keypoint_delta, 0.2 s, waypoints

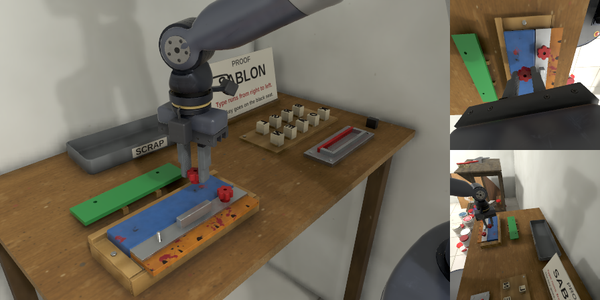R -55 350 577, 0 100 0, 87 0 -50, 26. Base. Camera 455, 0 47 88, 100 1 0

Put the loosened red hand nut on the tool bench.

R536502583536500513468500487 B500500500
